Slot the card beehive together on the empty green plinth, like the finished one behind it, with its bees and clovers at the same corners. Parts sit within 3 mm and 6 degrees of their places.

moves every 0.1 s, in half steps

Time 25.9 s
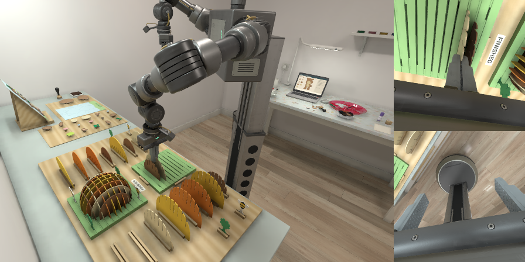C529 R464551527500600500483500599110e449466584 L466627416500600500429500429001e493523374

hold
hold
L500500500
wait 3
L500500500500500500510
L500500500500500500508
hold
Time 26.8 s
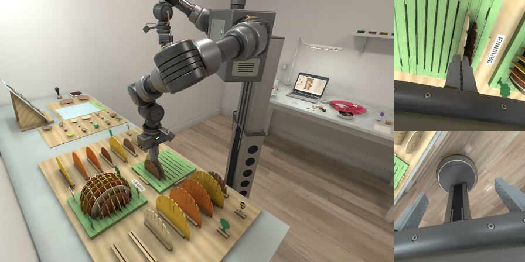C529 R464551527500600500483500599110e449466584 L466627416500600500429500429001e493523374

hold
L500498500
L501490501
L501478501
L500454500
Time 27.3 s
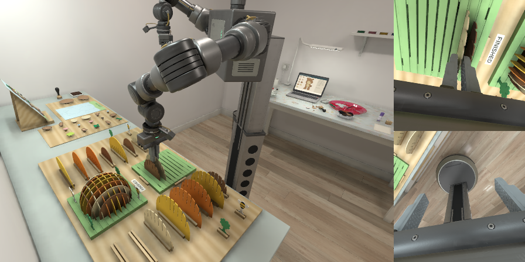C529 R464551527500600500483500599110e449466584 L466625416500600500429500429008e494522374

L502436493
L509436474
L516450448500500500514
L524472419
L530488398e581484449
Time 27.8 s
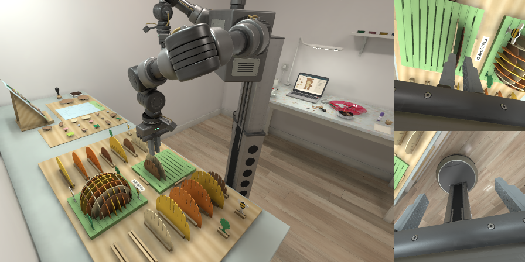C529 R464551527500600500483500599110e449466584 L468612408500600500429500429020e502514366

L533500387e588488451
L531504387e582490459
L532504386
L532502388499498501500
L532502388
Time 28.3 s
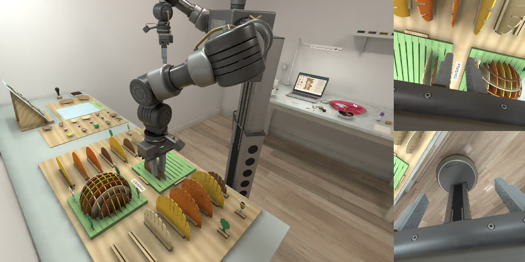C529 R464551526500600500483500599110e449466584 L475613383500600500430500429022e523513357

L532502388
L530502393
L528502405
L520502429
L512502457
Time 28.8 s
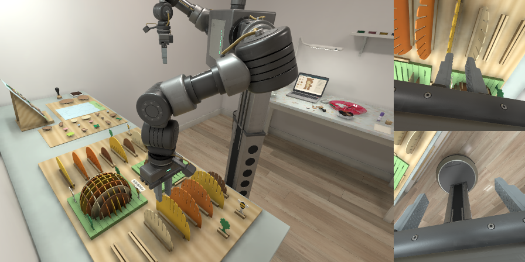C529 R464551526500600500483500599110e449466584 L483614356500600500430500429022e536513353

L505500479
hold
hold
hold
hold
L495504494
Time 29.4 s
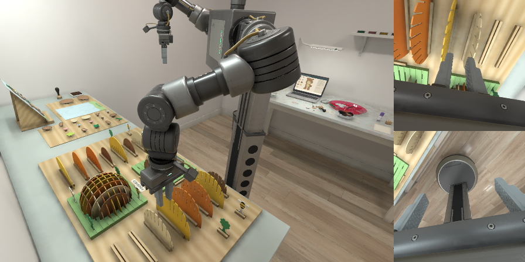C529 R464551526500600500483500599110e449466584 L484614354500600500430500428022e537514353

L487510488
L479520479
L475532474e460504509
L479548479e456512510
L485556486e460524509
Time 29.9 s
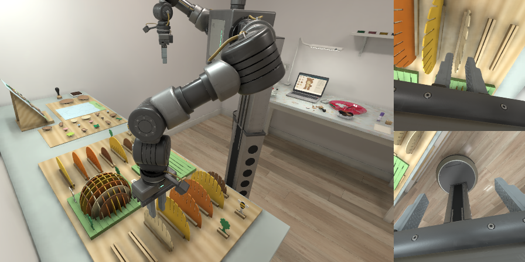C529 R464551527500600500483500599110e449466584 L479621349500600500430500429022e529515355

L495552494
L499534499500500500500
L500516500
hold
hold
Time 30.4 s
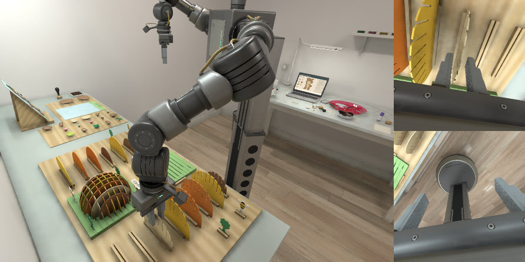C529 R464551526500600500483500599110e449466584 L478627348500600500430500428022e526519356

L501500501500500500478
hold
hold
hold
hold
hold
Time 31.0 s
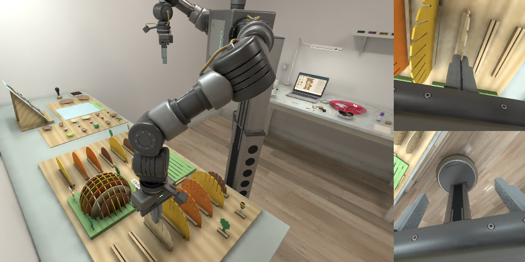C529 R464551527500600500483500599110e449466584 L478627348500600500430500429001e526519356

L500486500
L500468500
L499436501
L501412504
L501392516
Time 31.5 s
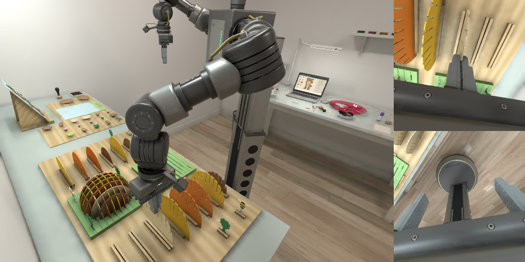C529 R464551526500600500483500599110e449466584 L478617348500600500430500428001e530515354

L502388533
L502400560
L504420585e508466500
L504446606
L503468618
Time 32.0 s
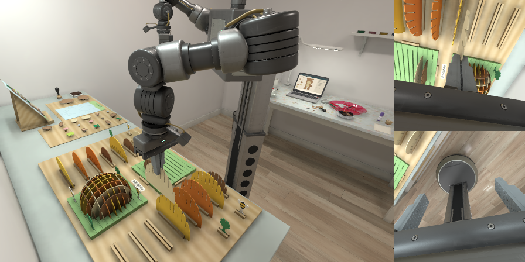C529 R464551527500600500483500599110e449466584 L479595366500600499430499428001e535506353

L504490625
L506502626
L506508626e437494519
L507512628501502499500e422494527
L504514628e410498535
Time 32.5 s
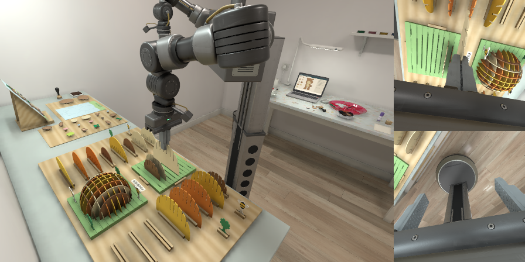C529 R464551526500600500483500599110e449466584 L480595396500600499430499429001e523505357

L504520628e401504543
L504530622e393512555
L506540618
L505558608
L503572594
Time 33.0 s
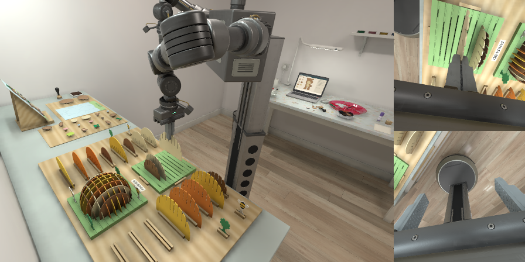C529 R464551527500600500483500599110e449466584 L481605424500600499429500429001e497509370

L503588570
L503590546
L502576523
L501550507
L501524501
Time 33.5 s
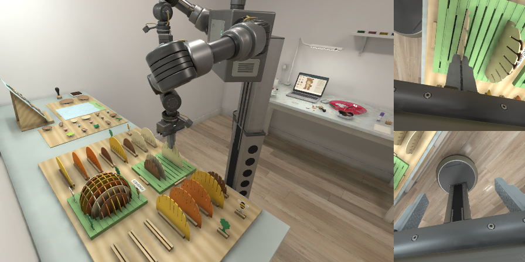C529 R464551526500600500483500599110e449466584 L481622432500600500430500429001e488525379

hold
L500500500
hold
hold
L500502500
L500506500
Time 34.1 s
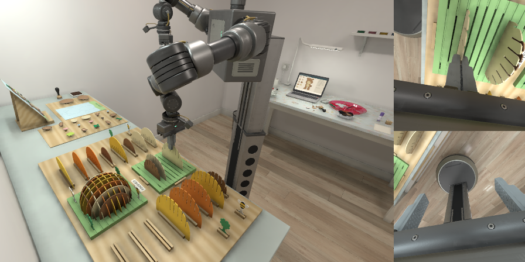C529 R464551527500600500483500599110e449466584 L481623432500600500430500429001e488526379

L500510500
L500512500
L500512500
L501512499
L500516500
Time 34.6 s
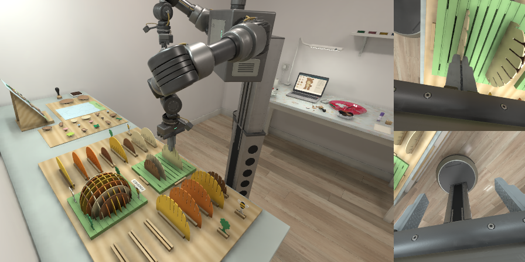C529 R465551527500600500483500599110e449466584 L482625432500600500429500429001e489527379

L500520500e495508507
hold
L499506501
hold
hold
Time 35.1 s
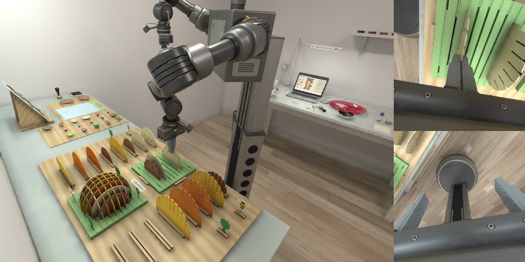C529 R464551527500600500483500599110e449466584 L482627432500600500430500429001e488528379

hold
L499500499
hold
hold
hold
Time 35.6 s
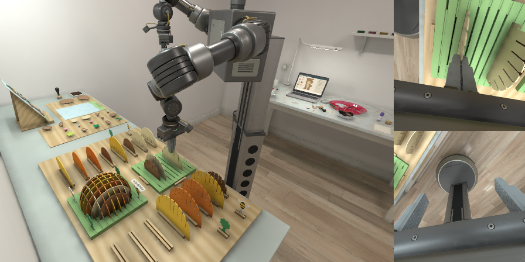C529 R464551527500600500483500599110e449467584 L482627432500600500430500429001e489528379

L499500501500500500510
L499500501500500500508
hold
hold
hold
L503492500
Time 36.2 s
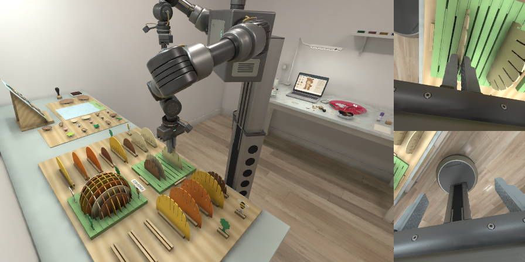C529 R464551527500600500483500599110e449466584 L481627432500600500430500429008e488528379

L503480500
L500454500
L500434500
L500432500
L501450501
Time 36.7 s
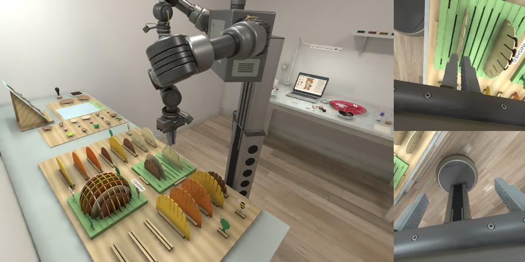C529 R464551526500600500483500599110e449466584 L481617432500600500429500429008e488520378

L500472500
hold
hold
hold
hold
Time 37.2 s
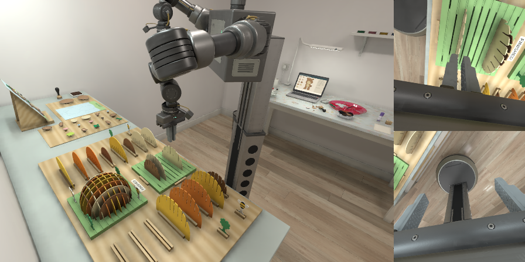C529 R464551526500600500483500599110e449466584 L481612432500600500430500429008e488518378

B500500502
B500500510
B500500523
L501500499 B500500537
R500500494 B500500550
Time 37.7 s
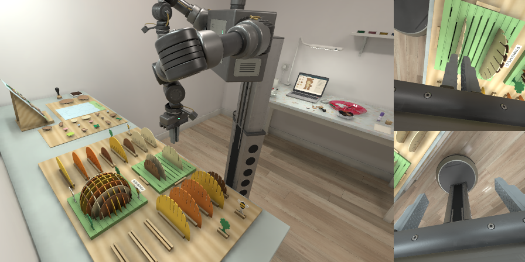C529 R464551522500600500477500597110e445466578 L486612428500600500434500425008e496518374

B500500560
L503500497 B501500569
R501498499 B501500575
B501500578
L501500499 B500500579
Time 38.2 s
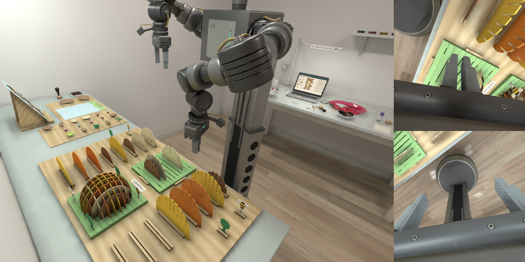C529 R464551499500600500457500590110e433466547 L507612414500600500452500412008e533518363

R503500500 B501500578
B501500573
B501500565
B501500557
L497498503 B501500546
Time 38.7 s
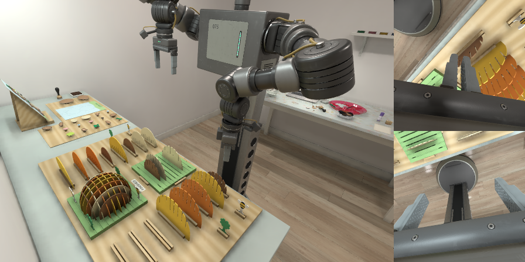C529 R472551475500600500435500576110e429466514 L535612403500600500476500403008e572518360

R498500504 B501500533
B501500520
R497500503 L497500503
hold
R496500504 L497500503499500499500
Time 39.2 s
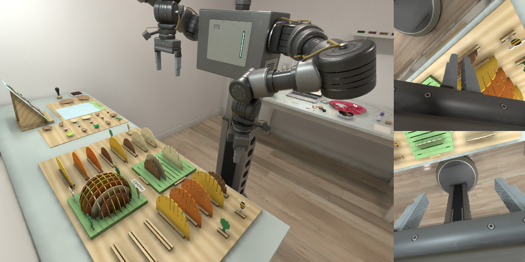C529 R475551468500600500428500570110e429466505 L544612402500600500485500401008e581518361

hold
hold
hold
L489502502500520500500
L474502504500540500514
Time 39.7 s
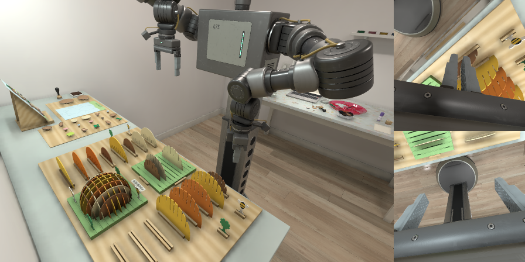C529 R475551468500600500429500570110e428467506 L543612402501600500481500402008e580518362

L458504508500562500500
L454504509500570500500
L454504509501570501500
L464504505501556501500
L481502503501534501500
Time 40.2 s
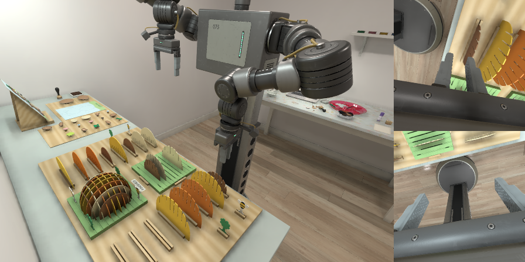C529 R474551468500600500429500570110e428466506 L533613403500600500435500424022e571519363

L493502501
hold
hold
hold
L497506497
L492514491e494502503
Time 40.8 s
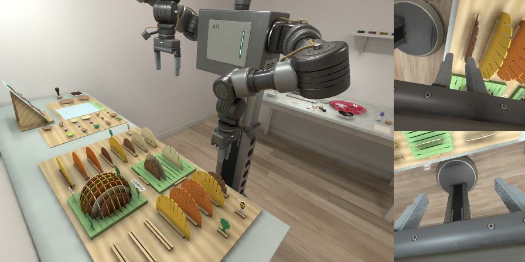C529 R475551468500600500429500570110e428466506 L532614403500600500430500429022e570519364

L481530482
L475542474
L477556477
L485558484499500501500
L493548493
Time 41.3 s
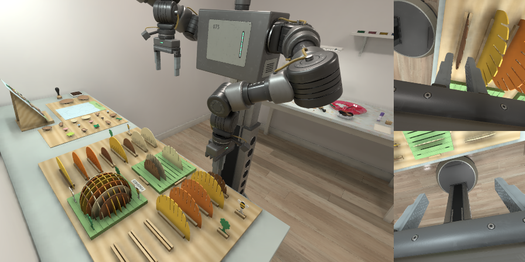C529 R475551468500600500429500570110e428466506 L528625399500600501430500429022e569526365

L497532497
L500514500
L501506501
hold
L500500500500500500478
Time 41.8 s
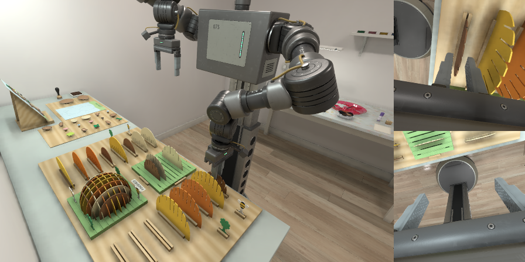C529 R475551468500600500429500570110e428466506 L527629398500600500430500429022e569529365

hold
hold
hold
hold
hold
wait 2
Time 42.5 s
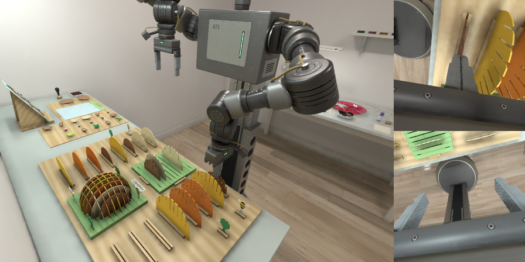C529 R475551468500600500429500570110e428467506 L527629398500600500430500429001e569529365

L500488500
L500474500
L499452501
L494436508
L479434519e471452504
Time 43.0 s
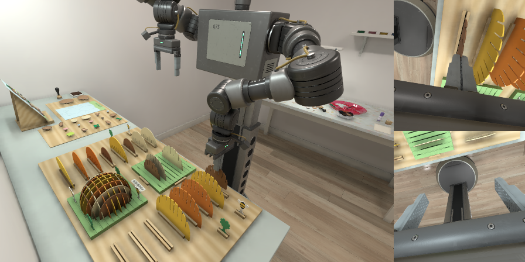C529 R475551468500600500429500570110e428467506 L527621399499600500430500429001e569524365

L461446535e445458514
L439464552
L424478568
L415486573
L415490576
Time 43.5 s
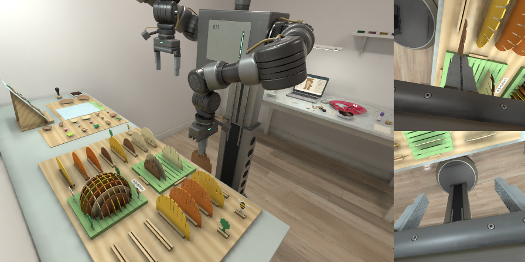C529 R474551468500600500429500570110e428467506 L511612413500600500430500429001e551518371

L415490576e396482563
L416490575e401472569
L417490572e407478573
L419494572501502501500e421494571
L430512563
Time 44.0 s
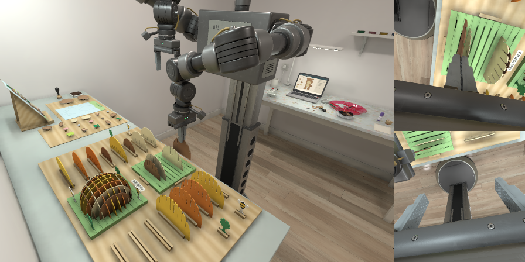C529 R475551468500600500429500570110e428467506 L491611431500600500430500429001e528515388

L445524546
L470550527
L487562512
L497556503
L500540500e501536504
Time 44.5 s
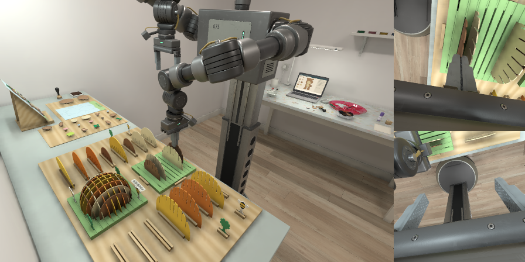C529 R475551468500600500429500570110e428466506 L485621436500600501429500429001e521523396

L500520500e503522500
Le503514500
L500500500
hold
hold
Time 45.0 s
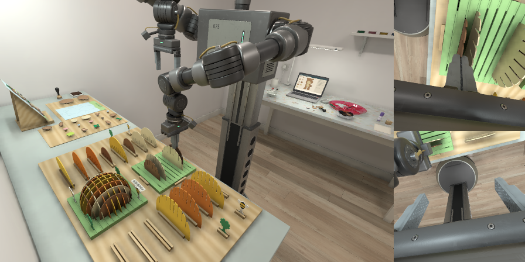C529 R475551468500600500429500570110e428466506 L485624436499600501429500429001e522527396

hold
hold
L500504500
L500508500
L501512499
L500512500
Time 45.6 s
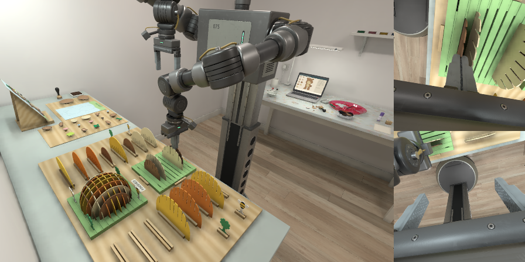C529 R475551468500600500429500570110e428466506 L485625436499600500429500429001e522528396

L500512500
L500514500
L500514500
L500516500
hold
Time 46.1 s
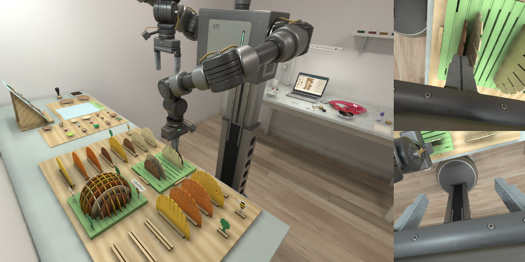C529 R475551468500600500429500570110e428466506 L485628435499600501429500429001e522530397

hold
hold
L500500500
hold
hold
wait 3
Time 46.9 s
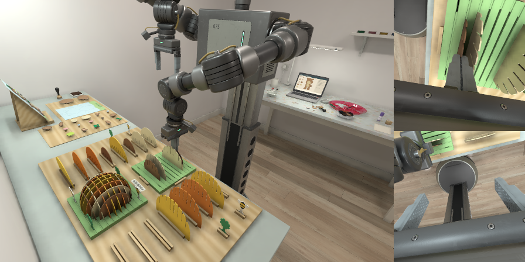C529 R475551468500600500429500570110e428466506 L485628436499600500429500429001e522530397

hold
hold
L500500500500500500510
L500500500500500500508
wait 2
L500498500
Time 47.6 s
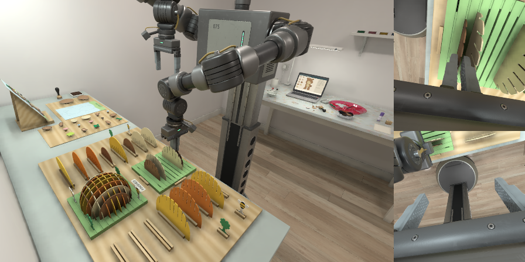C529 R475551468500600500429500570110e428466506 L485628436499600500429500429008e522530397

L500488500
L500474500
L501448501
L503430497
L508424488
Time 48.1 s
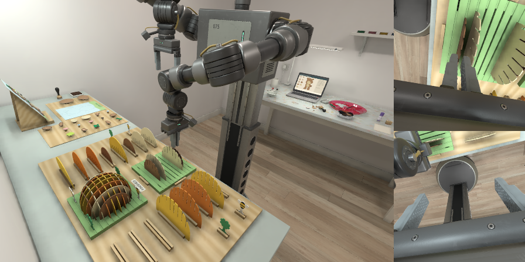C529 R475551468500600500429500570110e428466506 L485620435499600500429500429008e522524395

L517438471500500500514
L531462445
L544482420e557478441
L554498404e570486435
L554504398e573486438
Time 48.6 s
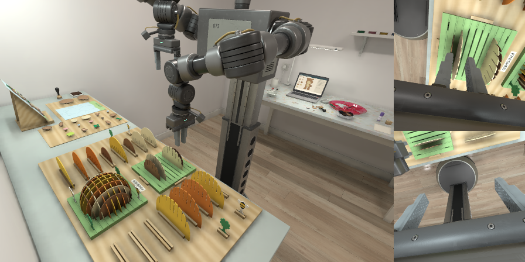C529 R474551468500600500429500570110e428466505 L491611424499600500429500429022e533516383

L555510400499498499500
L554506401
L555506400
L555506400
L551506407
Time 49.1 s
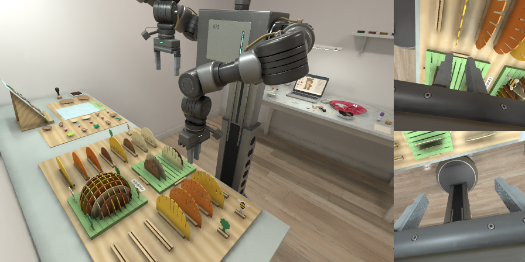C529 R475551468500600500429500570110e428466506 L505612399500600500430500429022e553515370

L544506418
L532504439
L521502463
L508500485
hold
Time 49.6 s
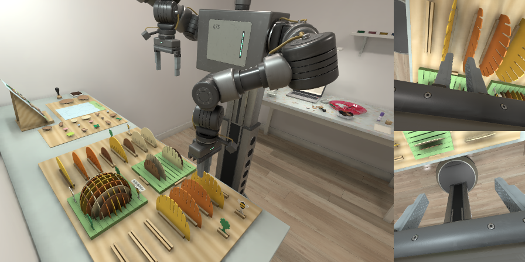C529 R475551468500600500429500570110e428467506 L513614384500600500430500429022e563515366

hold
hold
L499500499
L493502493e491496502
L487506485e490498504
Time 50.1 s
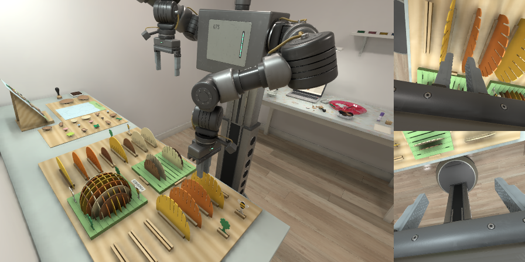C529 R475551468500600500429500570110e428467506 L513614383500600500430500429022e563515366

L476512476e484506506
L473522473e478512509
L479538479
L489550488
L499548499
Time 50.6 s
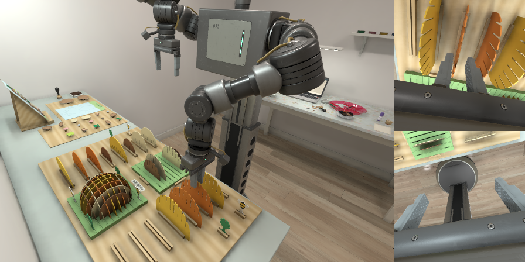C529 R475551468500600500429500570110e428466505 L508621378500600500430500429022e558519368

L500534500
L501518501
hold
L500500500
L500500500500500500478
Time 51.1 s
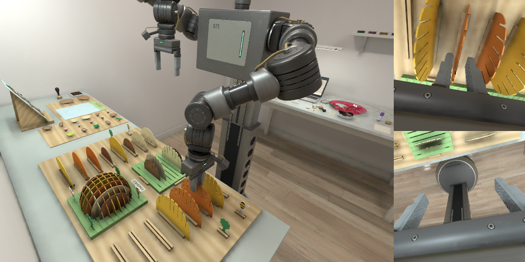C529 R475551468500600500429500570110e428466505 L508625378500600500430500429022e558522368

hold
hold
hold
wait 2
L500486500
L500468500
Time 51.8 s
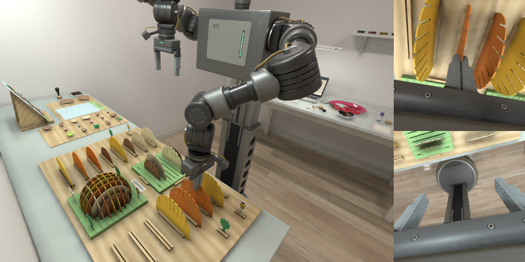C529 R475551468500600500429500570110e428466506 L508625378500600500430500429001e558522368

L497436503
L494412508
L480398523
L465402539e472432511
L444422561
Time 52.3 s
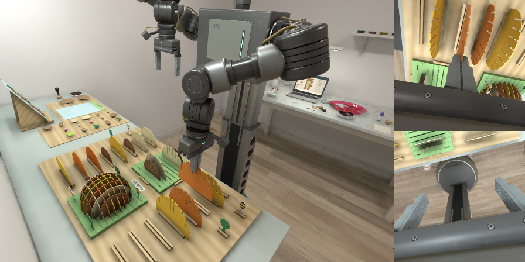C529 R475551468500600500429500570110e428466506 L506607381499600500430499429001e557509368

L429448574
L419478586
L414496590
L415514592
L420526588e410520570
